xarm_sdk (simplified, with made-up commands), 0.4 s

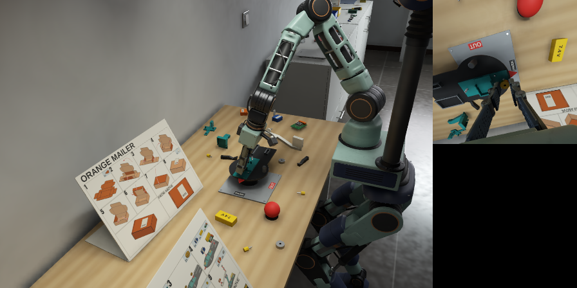R 399 236 107, 27 -1 -96, 1 100 -1, 24. Base. Camera -34 1289 865, 39 -77 -50, -90 -43 -4
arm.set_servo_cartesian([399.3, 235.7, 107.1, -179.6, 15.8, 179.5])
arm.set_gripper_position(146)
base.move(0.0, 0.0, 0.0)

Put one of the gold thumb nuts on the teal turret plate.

arm.set_servo_cartesian([399.6, 235.6, 101.8, -179.6, 15.9, 179.4])
arm.set_gripper_position(0)
